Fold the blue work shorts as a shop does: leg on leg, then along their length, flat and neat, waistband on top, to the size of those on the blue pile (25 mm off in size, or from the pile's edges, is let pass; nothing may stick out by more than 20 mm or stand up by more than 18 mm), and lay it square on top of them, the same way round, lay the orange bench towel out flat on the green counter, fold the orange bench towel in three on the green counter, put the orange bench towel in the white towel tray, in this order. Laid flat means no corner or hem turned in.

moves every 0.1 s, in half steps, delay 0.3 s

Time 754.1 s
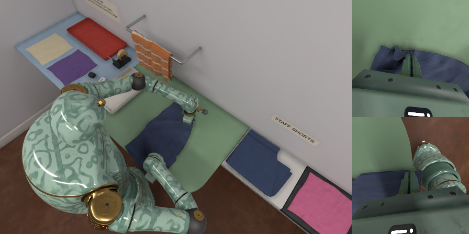C559 R472779324500600500445500417003e513711265 L518778401504600499464500407003e448708426

hold
hold
L499502499501500501500
L499504499
L501504499500500503500
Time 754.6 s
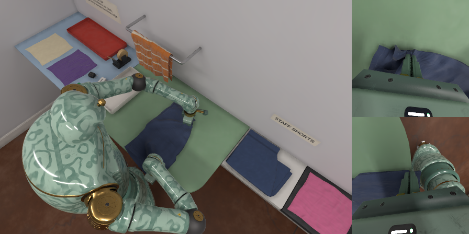C559 R472779324500600500445500416003e513711265 L518778401503600498464500407003e448708426

L500506500502500504500
hold
L497506500502500504500
hold
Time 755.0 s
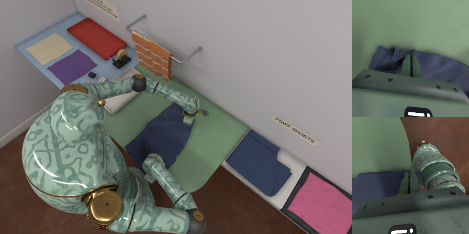C559 R472779324500600500445500416003e513711265 L518779401501600499464500407003e450709425

hold
hold
hold
hold
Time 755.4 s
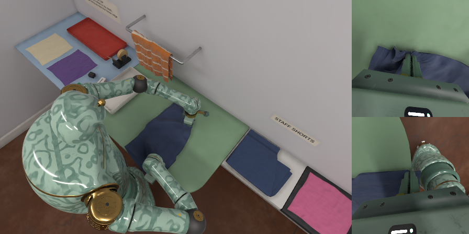C559 R472779324500600500445500416003e513712265 L518780401500600500464500407003e450709424

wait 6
L502504504500500500540
L503504514500500500540
L507500520500500500531
L508498524
L505500518
hold
L500500503
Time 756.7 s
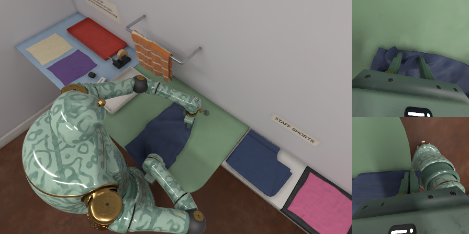C559 R472779324500600500445500416003e513712265 L519780403500600500465500406044e450709423

L501502501
L500502500
hold
hold
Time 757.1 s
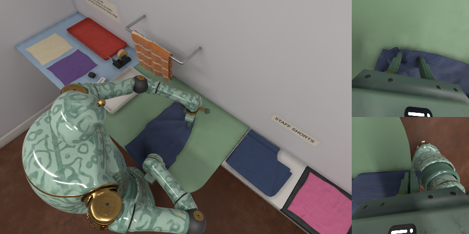C559 R472779324500600500445500416003e513711265 L520780406500600500465500407044e451709423

R497502497500500500513
R493504493
R490504488
R485502484
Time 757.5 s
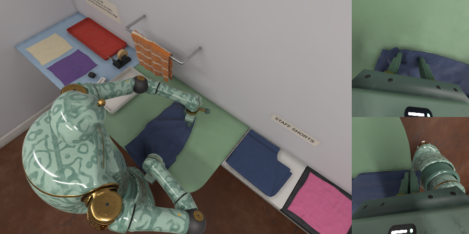C559 R472779324500600500445500416003e513712265 L520780406500600500465500407044e451709423

R482502481
R482500478 L500498500
R486498477 L500492500
R492494479 L500482500
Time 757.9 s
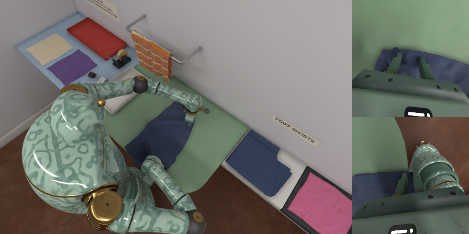C559 R470780321500600500445500416016e512713263 L520780406500600500465500407044e451709423

R499492483 L499474501499502499500
R506488484 L499468501499504499500
R514486488 L499468501499506499500
R518482492 L499472504500508497500
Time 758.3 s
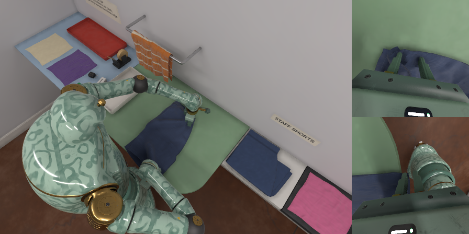C559 R467779317500600500445500416016e512712260 L520778406500600500464500407044e450707424

R521478495 L498476511498508496500
R522476496 L498476511497510497500
R521478498 L496478513497510497500
R521478498 L498480511498508496500
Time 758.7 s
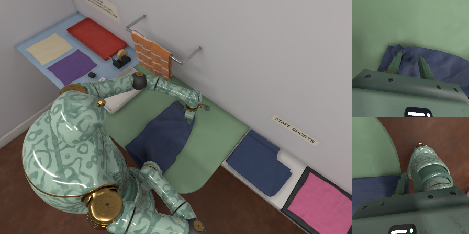C559 R471776314500600500445500416016e513708256 L520772407502600499460500408044e449705428

R521478500 L499484513498508496500
R520480505 L499486510497510497500
R520484508 L498486509499508499500
R522484509 L498488509499508499500
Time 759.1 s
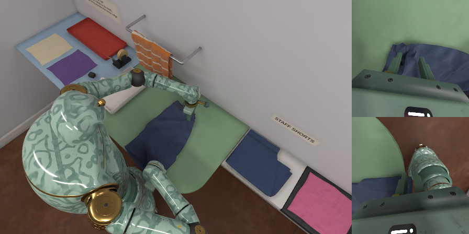C559 R476771314500600500445500416016e513703253 L519767410504600497454500411044e447703431

R522484509 L498490509499508499500
R522484512 L499490507500508497500
R519486515 L499492507500508497500
R516490515 L499494507499506499500
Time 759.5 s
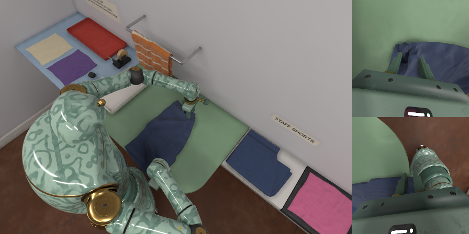C559 R480767315500600500445500416016e514700252 L519765412505600495448499415044e445703433

R513492512 L499496504499504499500
R510494507
L499498501500502500500
hold
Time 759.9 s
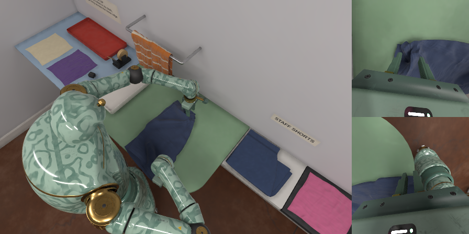C559 R485765318500600500445500416016e515698254 L519763413506600494444499417044e444702434

hold
R499500501
R500500503500500500540 L499500499500500500540
R507500507500500500540 L497500492501504499540
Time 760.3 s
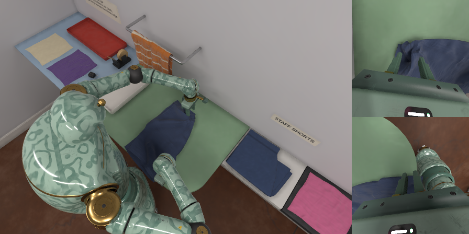C559 R486764319500600500445500416016e515697254 L519763414507600494442499418044e444702434

R515500513501502501540 L494502483501508499533
R524500522503504503535 L490502475499512499500
R534502528503506503500 L487502467499514499500
R543502536503506503500 L484502458499518499500
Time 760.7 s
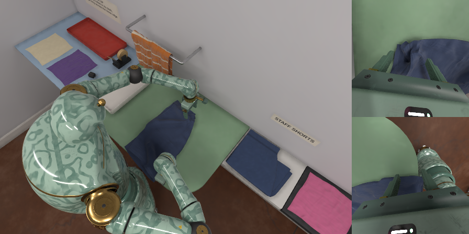C559 R487764320500600500445500416066e515697254 L519763412507600494441500419091e444703434

R547502540504506504500 L481504453499522499500
R549504542504508504500 L481504453499522499500
R549504544504508504500 L481504453499522499500
R549502544504508504500 L482506451499522499500
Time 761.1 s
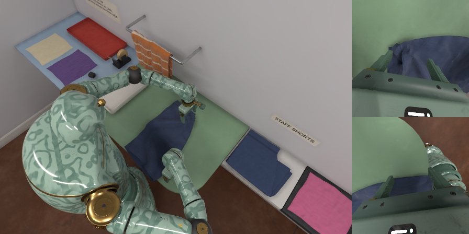C559 R496765328497600502441500419091e516698257 L515764403507599492430500429091e443704435

R550502543506508503500 L482506451497522497500
R550502543506508503500 L482504451497522497500
R549502542504508504500 L481504453499522499500
R544502538504506504500 L482504457499520499500
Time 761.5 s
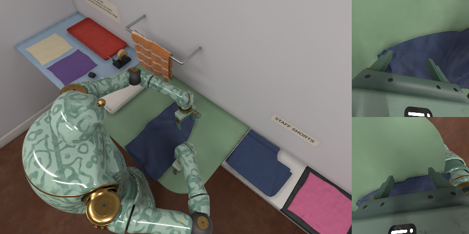C559 R507766338494600506436500423091e517699263 L511766393507599490419500442091e443707434

R538502532504506501500 L485504462499516499500
R528500526504504501500 L489502471500512500500
R519500517 L491500481500510500500
R509500508 L495500490
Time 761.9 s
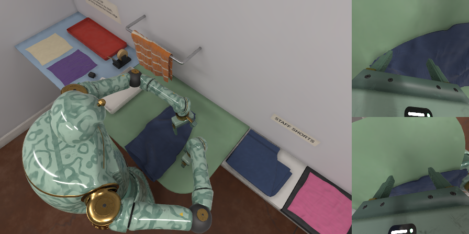C559 R517767346491599509432500426091e517700269 L508767383507599488411501454091e444708432

R503500503501502499500
hold
R499498499500500500500
hold
